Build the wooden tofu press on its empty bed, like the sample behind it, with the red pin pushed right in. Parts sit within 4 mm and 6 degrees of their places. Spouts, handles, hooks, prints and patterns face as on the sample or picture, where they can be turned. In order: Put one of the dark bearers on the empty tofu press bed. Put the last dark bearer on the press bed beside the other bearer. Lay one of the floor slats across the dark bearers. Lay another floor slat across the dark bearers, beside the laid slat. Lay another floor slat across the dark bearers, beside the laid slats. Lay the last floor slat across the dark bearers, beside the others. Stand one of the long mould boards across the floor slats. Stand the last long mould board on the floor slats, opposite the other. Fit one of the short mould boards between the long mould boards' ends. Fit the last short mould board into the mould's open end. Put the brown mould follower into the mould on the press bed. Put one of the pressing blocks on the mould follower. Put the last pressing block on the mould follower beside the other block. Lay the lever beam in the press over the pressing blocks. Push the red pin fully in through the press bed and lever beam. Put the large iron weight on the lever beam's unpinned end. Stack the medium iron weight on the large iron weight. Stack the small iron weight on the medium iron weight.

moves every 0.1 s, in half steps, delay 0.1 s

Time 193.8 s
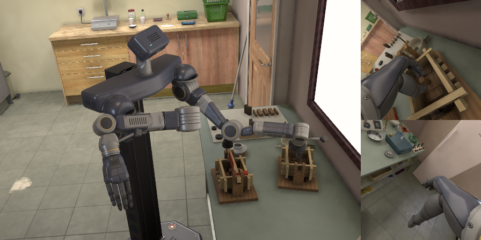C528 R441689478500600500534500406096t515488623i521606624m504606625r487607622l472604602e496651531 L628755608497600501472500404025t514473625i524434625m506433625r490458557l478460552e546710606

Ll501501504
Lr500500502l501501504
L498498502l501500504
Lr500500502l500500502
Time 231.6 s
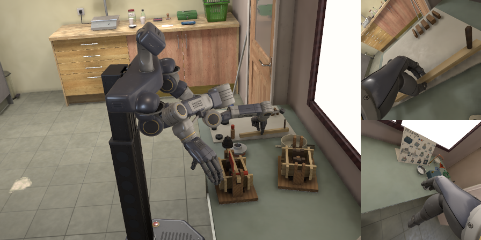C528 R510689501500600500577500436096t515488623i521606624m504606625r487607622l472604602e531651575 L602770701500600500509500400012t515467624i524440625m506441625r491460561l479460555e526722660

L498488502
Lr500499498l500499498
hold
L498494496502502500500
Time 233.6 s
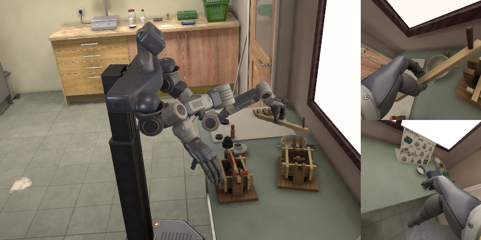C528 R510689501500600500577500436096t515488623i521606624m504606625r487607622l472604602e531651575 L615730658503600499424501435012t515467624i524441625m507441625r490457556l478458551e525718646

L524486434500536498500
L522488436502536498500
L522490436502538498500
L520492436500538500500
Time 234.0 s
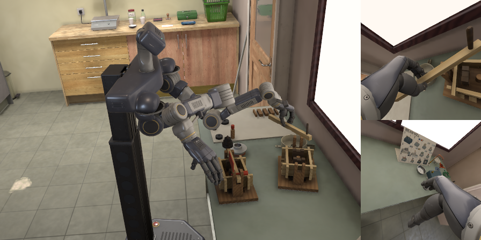C528 R510689501500600500577500436096t515488623i521606624m504606625r487607622l472604602e531651575 L621727643503600499409503459012t515467624i524441625m507441625r490457556l478458551e527714643

L518496435500536500500
L516498433502536498500
L512504433502538498500
L508506434500538500500
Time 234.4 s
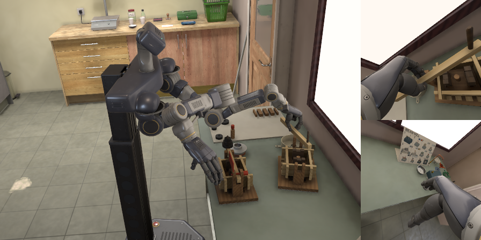C528 R510689501500600500577500436096t515488623i521606624m504606625r487607622l472604602e531651575 L626727627503600500401503487012t515467624i524441625m507441625r490457556l478458551e529710641

L506510436500536500500
L508512438500536498500
L504524452500530500500
L503528470500522500500
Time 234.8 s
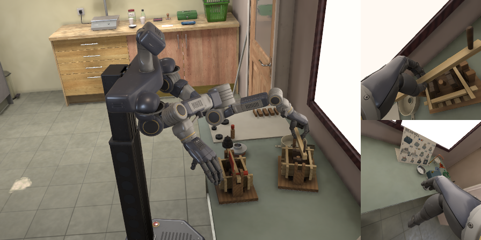C528 R510689501500600500577500436096t515488623i521606624m504606625r487607622l472604602e531651575 L628729613503600500401503516012t515467624i524441625m507441625r490457556l478458551e531706639

L499520486500512500500
Lt503476491m499514493
hold
L498498504498500498500
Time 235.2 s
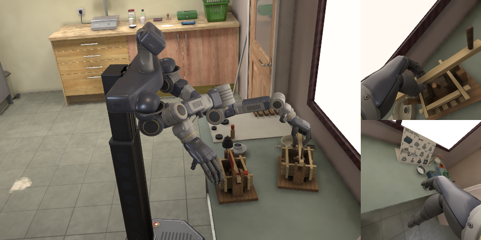C528 R510689501500600500577500436096t515488623i521606624m504606625r487607622l472604602e531651575 L628734608502600500404502526012t515467624i524441625m507441625r490457556l478458551e531705639

L498498502
L498498502500500500500
hold
Lr500503501
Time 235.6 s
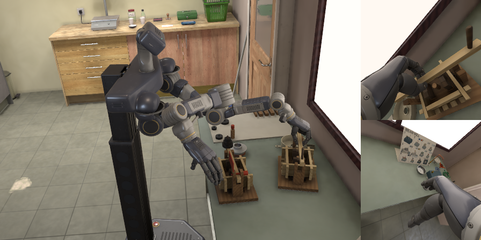C528 R510689501500600500577500436096t515488623i521606624m504606625r487607622l472604602e531651575 L628734608503600500404503526012t516467624i524441625m507441625r490457556l478458551e531706639

hold
hold
Lr500502501
Lr500502502
Lr500502502
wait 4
L498506504500500502500
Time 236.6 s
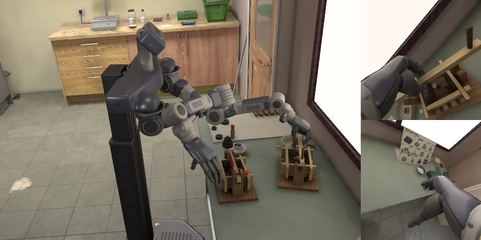C528 R510689501500600500577500436096t515488623i521606624m504606625r487607622l472604602e531651575 L628734608503600500404503526012t516467624i524441625m507441625r490462559l478458551e531706639

L497512506502502504500
L498514504
L498514502
L496510502
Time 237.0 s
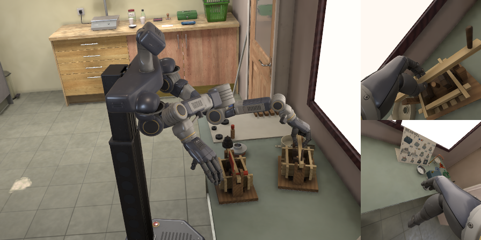C528 R510689501500600500577500436096t515488623i521606624m504606625r487607622l472604602e531651575 L628736608501600501404501527012t516467624i524441625m507441625r490462559l478458551e531705640

hold
hold
L500504502
L500514502
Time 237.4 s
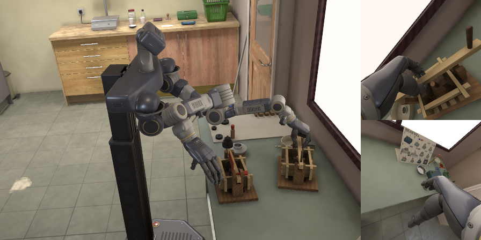C528 R510689501500600500577500436096t515488623i521606624m504606625r487607622l472604602e531651575 L628738608501600501404501527012t516467624i524441625m507441625r490462559l478458551e531706640

L498518504498498502500
L498518502
L498516502500500500500
L496516502
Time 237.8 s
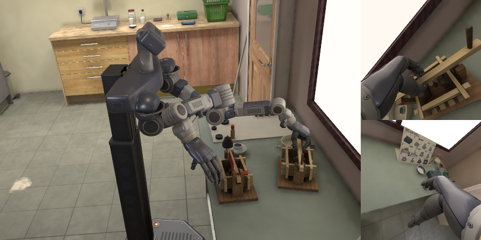C528 R510689501500600500577500436096t515488623i521606624m504606625r487607622l472604602e531651575 L628742608500600500404500526012t516467624i524441625m507441625r490462559l478458551e531707640

L498514502
L498514502
L498512502
L496510502
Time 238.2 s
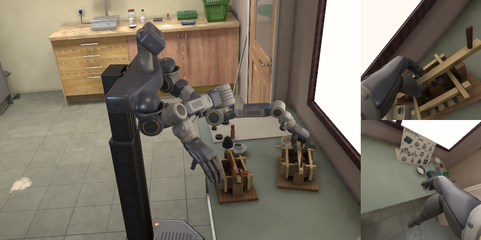C528 R510689501500600500577500436096t515488623i521606624m504606625r487607622l472604602e531651575 L628746609500600501404500527012t516467624i524441625m507441625r490462559l478458551e530708641

L498506502
L498502502
L498500502
hold
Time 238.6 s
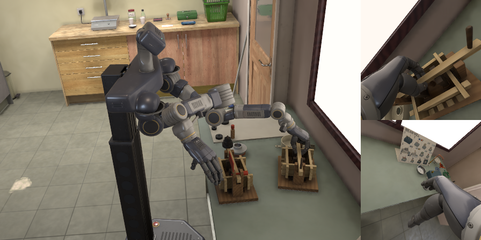C528 R510689501500600500577500436096t515488623i521606624m504606625r487607622l472604602e531651575 L628747609500600500404500527012t516467624i524441625m507441625r490462559l478458551e530708641

hold
Lt501487496i499506498m499507497
Lt500501500i500501500m500501500
L498498502t500501500i500498500m500499500
Lt500502500i500497500m500497500
Lt500503500i500496500m500496500
Lt500505500i500495500m500493500r500500502l500501501
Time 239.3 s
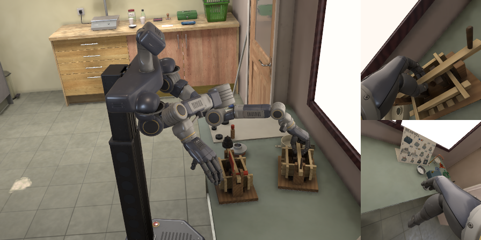C528 R510689501500600500577500436096t515488623i521606624m504606625r487607622l472604602e531651575 L628747609500600500404500527016t516470624i524439625m508440625r490462559l478458551e530708641

Lt499503500l501502505
Li500497500m499496500r500499505l500501504
Lr500499503l501502504
Ll500501504
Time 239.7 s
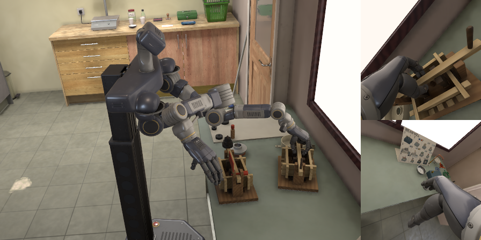C528 R510689501500600500577500436096t515488623i521606624m504606625r487607622l472604602e531651575 L628747609500600500404500527026t516474624i524434625m507433625r490462561l479460554e530708641

Lr500500502l500501504
Lr500500502
L500498500
Lr500499501
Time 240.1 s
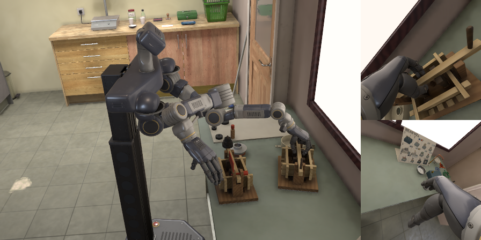C528 R510689501500600500577500436096t515488623i521606624m504606625r487607622l472604602e531651575 L628747609500600500404500527026t515474624i524433625m507433625r490461564l478461559e530708641

L498492502l501500501
L496484504r500499501
L489472509
L476460522
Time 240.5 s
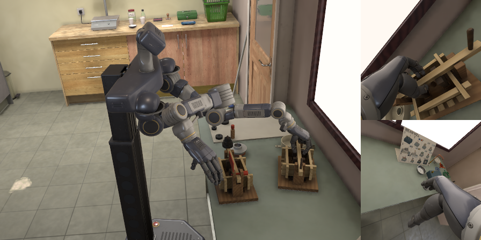C528 R510689501500600500577500436096t515488623i521606624m504606625r487607622l472604602e531651575 L628746609500600500404500527026t515474624i524433625m507433625r490460566l479461560e530708641

L456464540500492500500e472536496
L437480557502480500500
L428498568506470501500
L429506574506466501500
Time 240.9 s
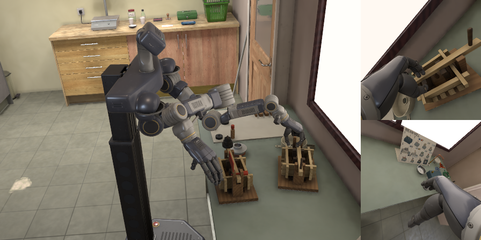C528 R510689501500600500577500436096t515488623i521606624m504606625r487607622l472604602e531651575 L620739617501600501402501520026t515474624i524433625m507433625r490460566l479461560e524716641

L433510576504466502500
L437514581504466502500
L438516583504466500500
L442516583504466500500
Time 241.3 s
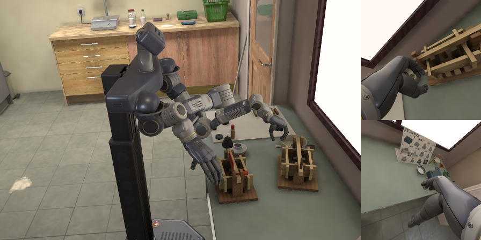C528 R510689501500600500577500436096t515488623i521606624m504606625r487607622l472604602e531651575 L605741633500600504400500494026t515474624i524433625m507433625r490460566l479461560e513728645

L444514585504466500500
L446516588502466500500
L448516588500468500500
L448516588500468500500
